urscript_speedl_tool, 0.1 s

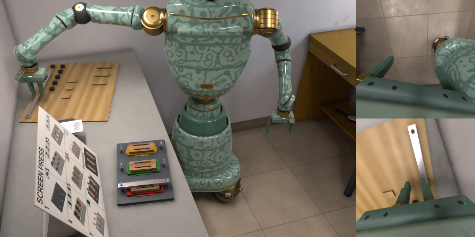R -635 889 1326, 0 100 1, -100 0 1, 27. L 542 1216 1450, 0 100 -1, -100 0 2, 110. Base. Camera 1744, 0 61 79, 100 0 0

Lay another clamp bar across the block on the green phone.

speedl(in_tool([0.000, 0.000, 0.000, 0.00, 0.00, 0.00]), a=5) # right
rq_move(192) # right
speedl(in_tool([0.000, 0.000, 0.000, 0.00, 0.00, 0.00]), a=5) # left
rq_move(0) # left
set_base([-0.053, -0.026, 0.11])
